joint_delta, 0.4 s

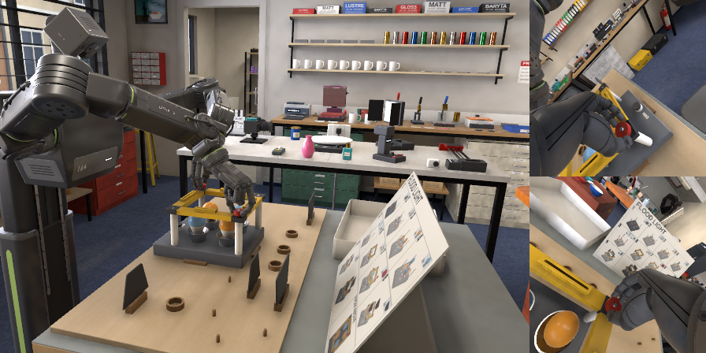R joints 120 29 -126 100 74 -58 85, 591 -120 159, 0 0 -100, 99 -13 0, 17, tips 12 26 104, 19 56 105, 4 55 104, -8 34 53, -17 33 48. L joints 111 43 -111 113 124 -48 -39, 425 54 162, 0 1 -100, 9 100 1, 25, tips 14 -21 104, 20 -60 105, 4 -57 104, -9 -36 47, -19 -35 42. Torso joints 734. Base. Camera 860 -964 476, -23 94 -26, 97 25 3

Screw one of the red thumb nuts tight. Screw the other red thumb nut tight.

R493442506462530384664485t504525489i499484494m501489495r500500497l500500497 L512507485516479529553509t499506500i500497500m501495501r500503507l501502506 B500500500
